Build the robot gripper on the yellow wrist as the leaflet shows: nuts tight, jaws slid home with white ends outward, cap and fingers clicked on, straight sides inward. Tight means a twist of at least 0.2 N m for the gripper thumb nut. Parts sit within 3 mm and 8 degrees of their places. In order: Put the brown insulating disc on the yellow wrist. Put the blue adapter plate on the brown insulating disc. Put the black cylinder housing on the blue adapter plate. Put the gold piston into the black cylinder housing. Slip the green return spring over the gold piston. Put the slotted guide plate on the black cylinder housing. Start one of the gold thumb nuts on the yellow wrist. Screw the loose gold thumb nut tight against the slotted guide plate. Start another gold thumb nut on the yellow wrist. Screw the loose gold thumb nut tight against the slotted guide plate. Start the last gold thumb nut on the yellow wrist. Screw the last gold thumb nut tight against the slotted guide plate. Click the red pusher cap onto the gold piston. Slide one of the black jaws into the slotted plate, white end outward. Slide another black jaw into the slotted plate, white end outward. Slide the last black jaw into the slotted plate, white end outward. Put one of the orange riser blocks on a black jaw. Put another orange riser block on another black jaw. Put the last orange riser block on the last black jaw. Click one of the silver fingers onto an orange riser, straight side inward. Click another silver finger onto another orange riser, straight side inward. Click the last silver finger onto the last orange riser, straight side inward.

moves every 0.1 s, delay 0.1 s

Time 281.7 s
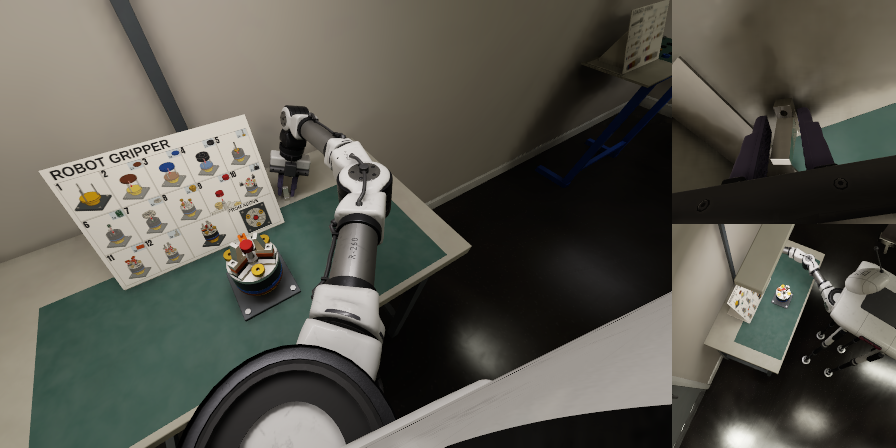C551 R456652402478595477596526513016e510585335 E479551

hold
hold
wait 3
R500486501e501488500
R500471501
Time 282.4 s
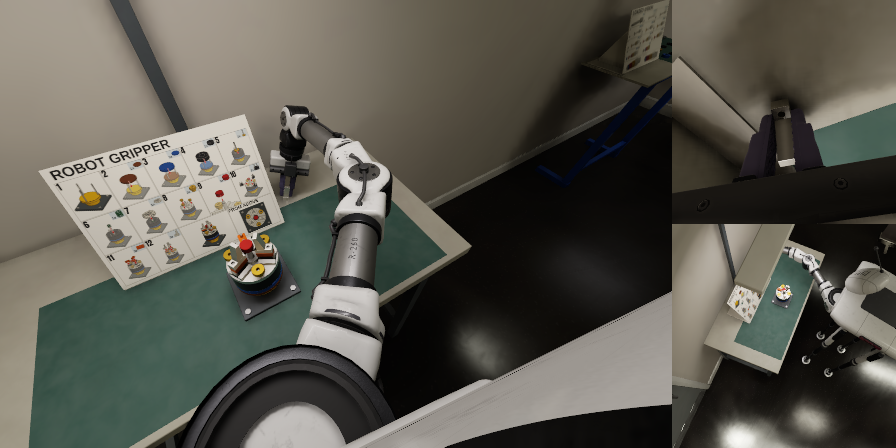C551 R456650402478595477596526514016e510583335 E479551

R500451501
R500440499
R500431500e500464499
R500432497
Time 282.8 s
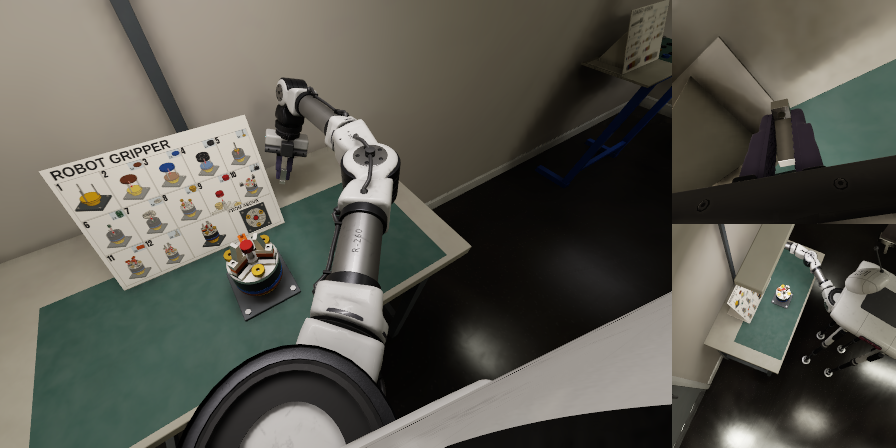C551 R456628402478595477596526514016e512572335 E479551

R497440483501497498500
R494452466502494497500
R492473448503490495500e535474485
R491490438502489494500e534479484
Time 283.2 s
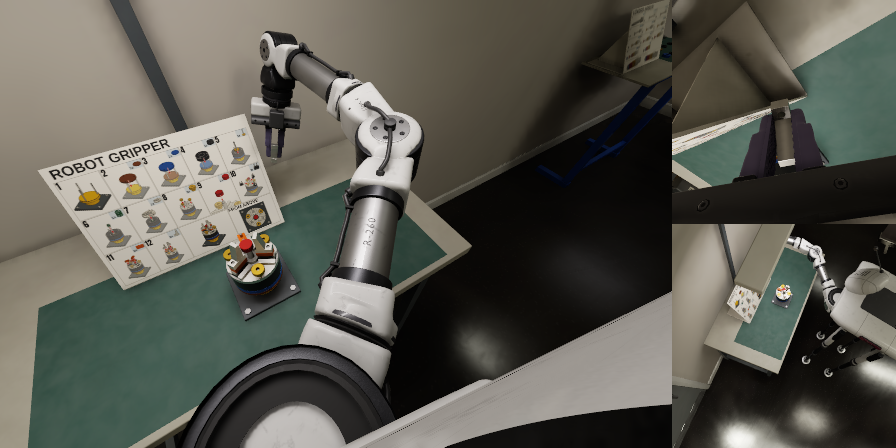C551 R455608390483596479595521522016e520559331 E479551

R490501432502488493500e530482484
R490503431502488493500e523485486
R490502431502488493500e516485488
R490502431501488493500e510485490
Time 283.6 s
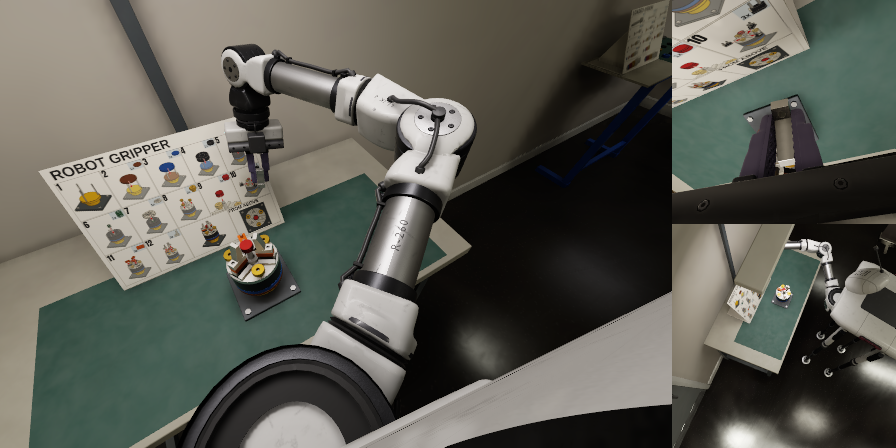C551 R452609362497598482592510538016e530552325 E479551

R489502433501488493500e503485493
R490503437500488493500e499487496
R492506451500491495500e496492499
R495510468499494497500e496497501
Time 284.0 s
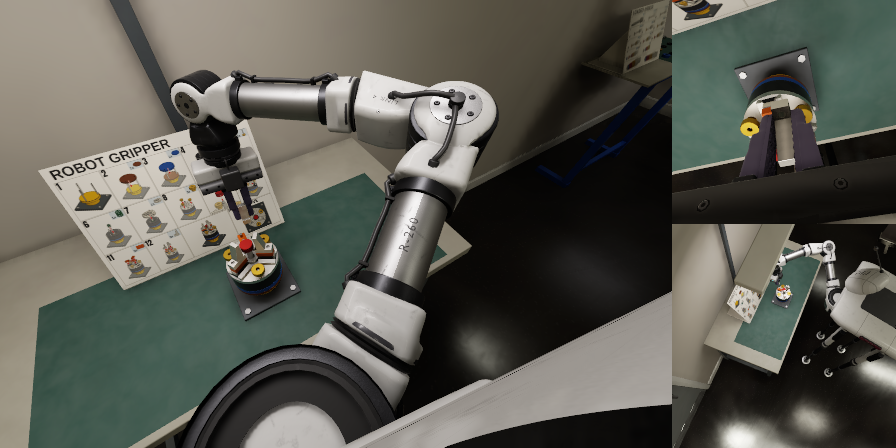C551 R449610338509598484586501551016e531547323 E479551

R497508484e498501502
R499504494
R500501500500500500500
hold
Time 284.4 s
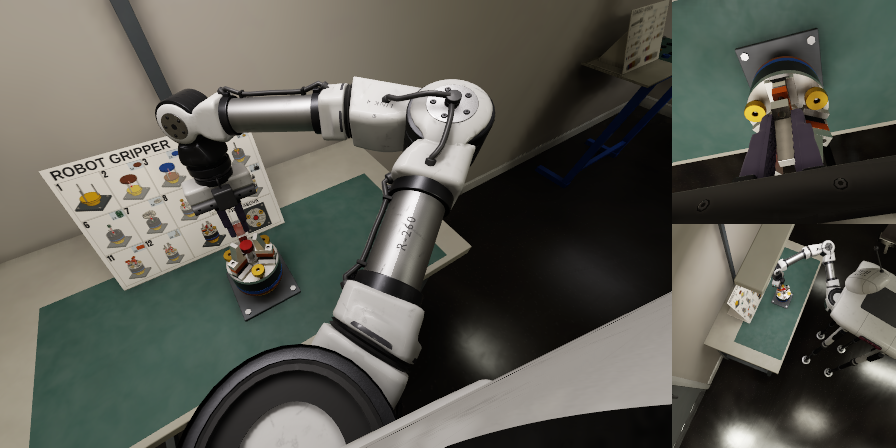C551 R448612334510598483585500553016e530547324 E479551

hold
R500501499
R500502498500500499500
R500503498
R500503499
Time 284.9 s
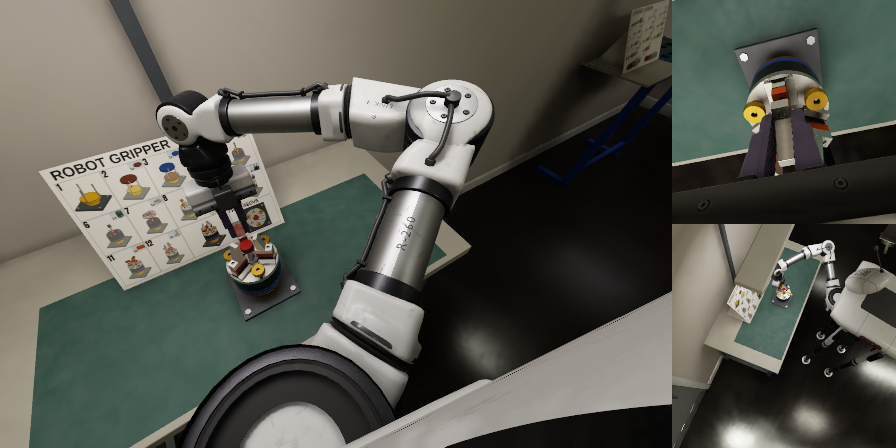C551 R448613333511598484585499553016e530547324 E479551

R500503500
R500504500
R500507500
R501510499
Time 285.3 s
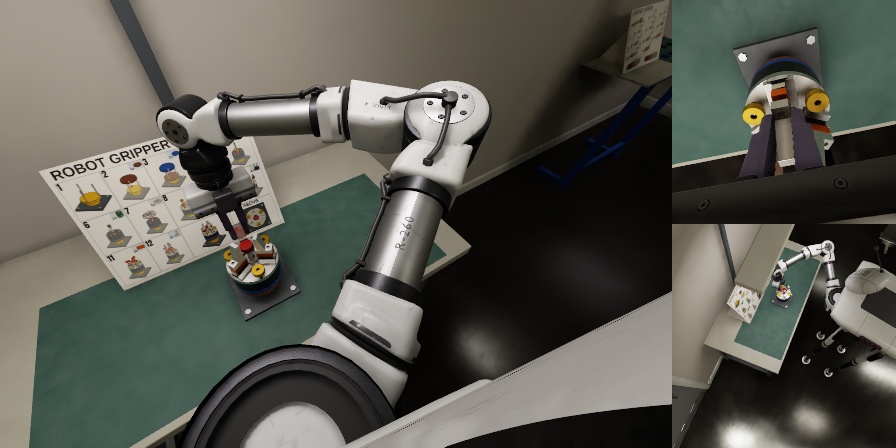C551 R448614333511598484585499553016e530548324 E479551

R501511498
R501510498
hold
R501510498
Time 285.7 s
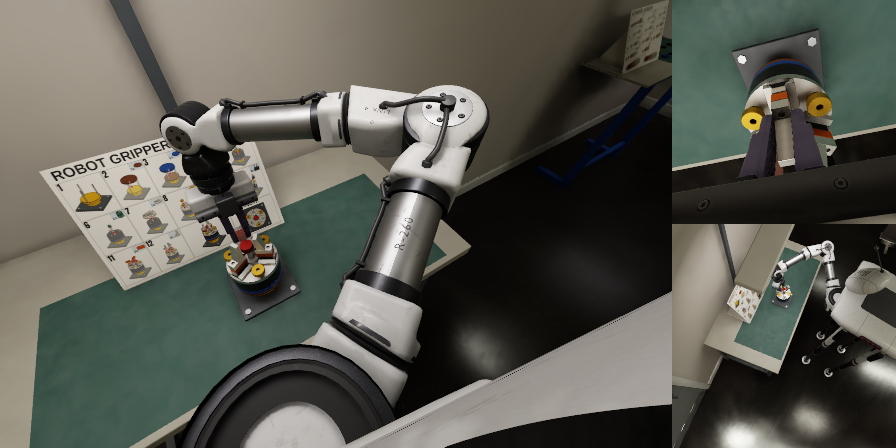C551 R448616334511598484585499553016e530549325 E479551

hold
hold
R501505498
R501500498
R501498498
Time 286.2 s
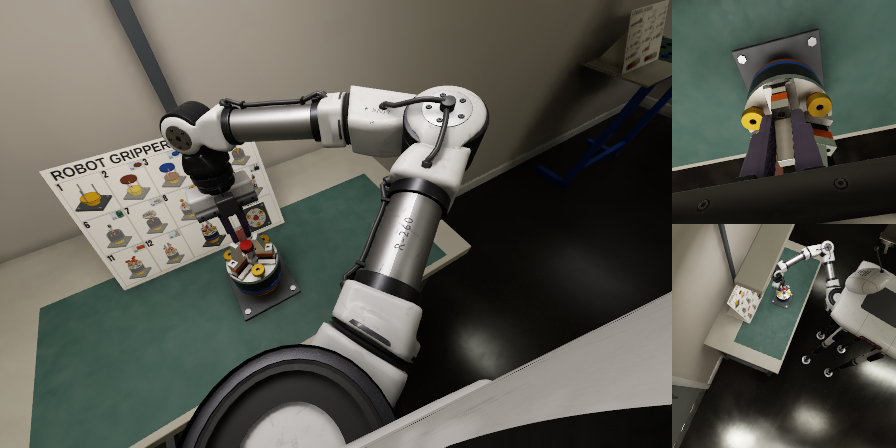C551 R448616333511598484585499553016e530549324 E479551

R501497498
hold
R501497499
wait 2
R501498498499500499510
R501499498
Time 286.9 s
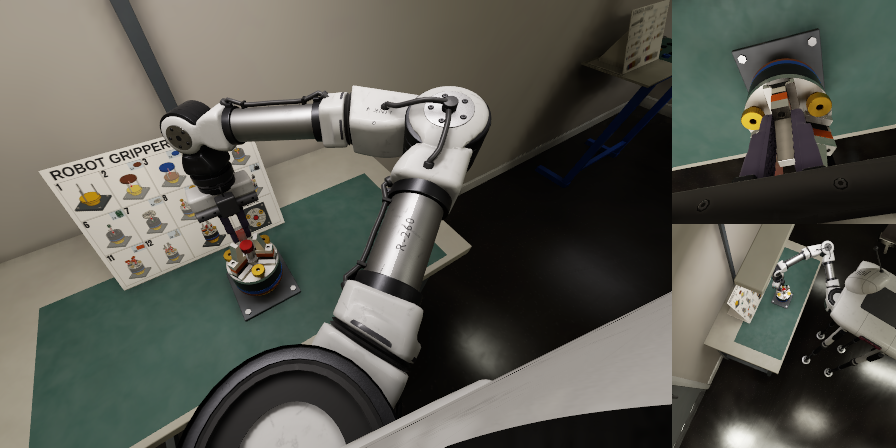C551 R448616333511598484585499553016e530549324 E479551

R501500498
R501498499500500500500
R500489500e501491496
R501476500e502488494
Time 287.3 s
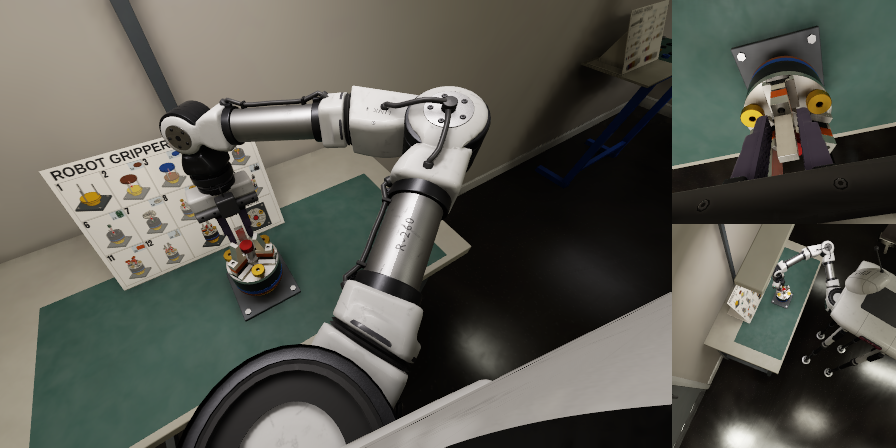C551 R449615333511598484585499553026e530548324 E479551

R503459495502500501500e509494493
R507450488505500503500e516495489
R512449480508500506500e526487479
R515456475510500507540
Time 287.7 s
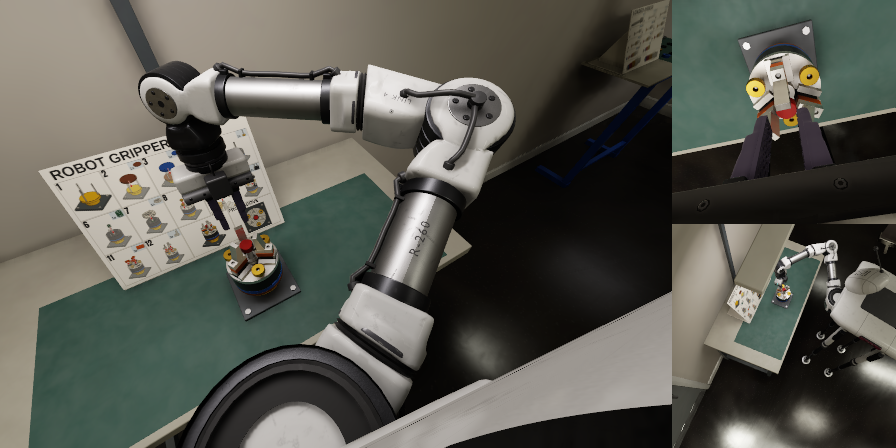C551 R451596328507599490585500553026e537544319 E479551

R514469476509500506540
R510483483507500504540
R505493492503500502540
R501498497501500501530
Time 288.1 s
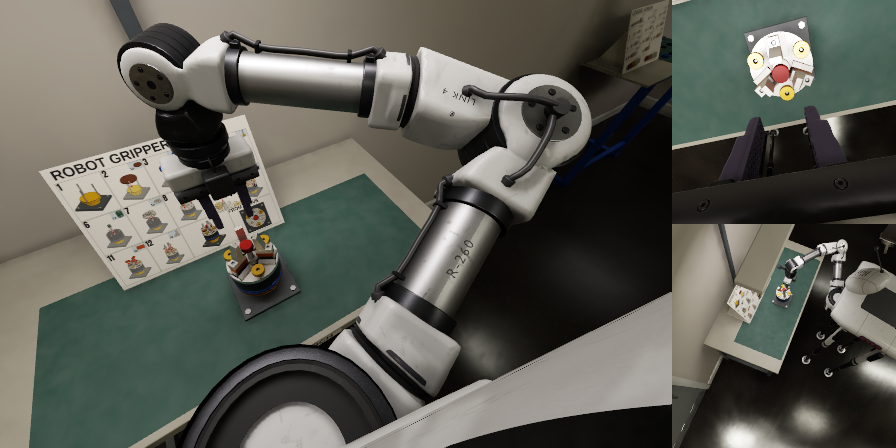C551 R456588321500600500585500553054e545541311 E479551

hold
hold
hold
hold
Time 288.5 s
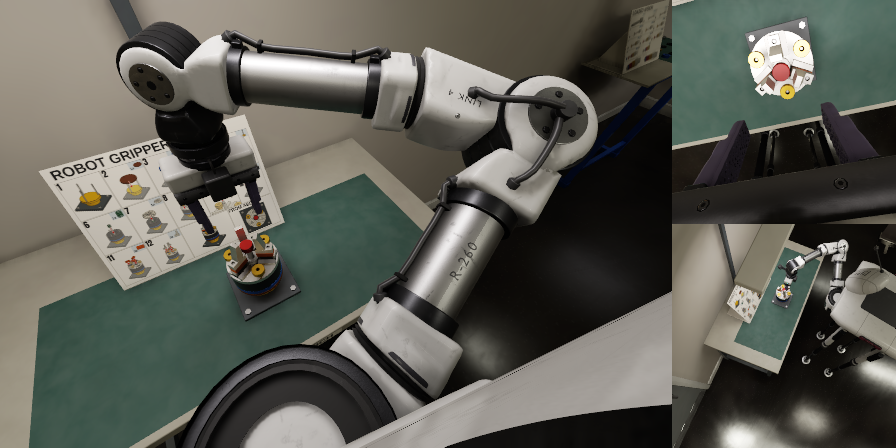C551 R456588321500600500585500553070e545541311 E479551

hold
hold
hold
hold
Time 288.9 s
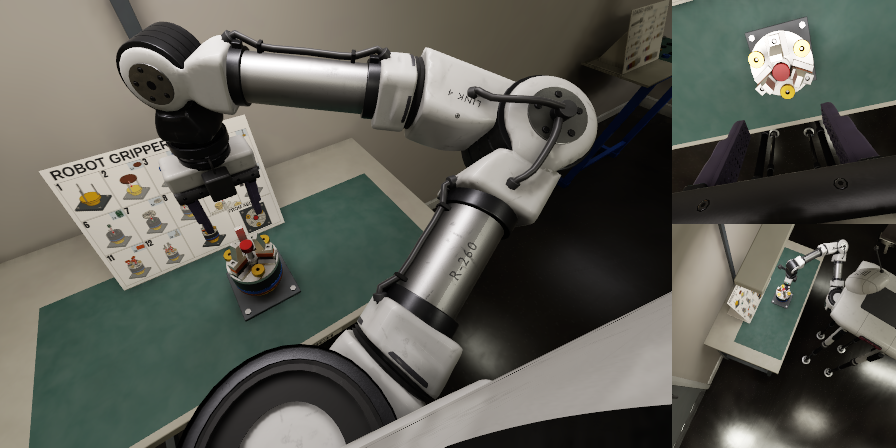C551 R456588321500600500585500553070e545541311 E479551

hold
hold
hold
hold
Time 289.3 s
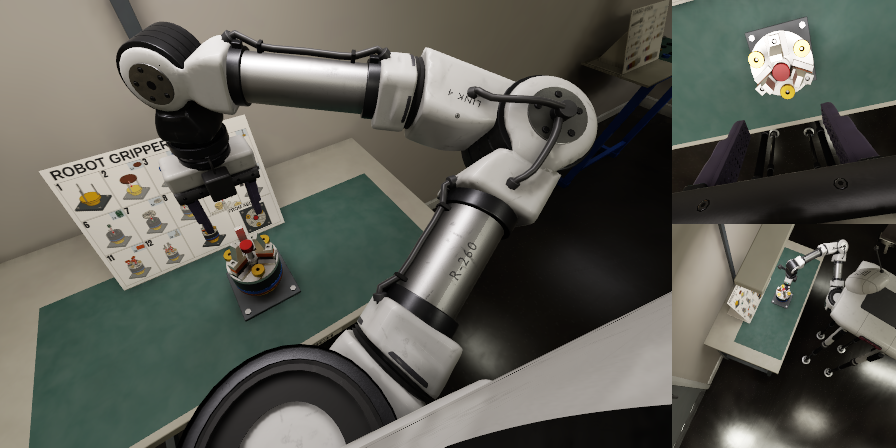C551 R456588321500600500585500553070e545541311 E479551

done
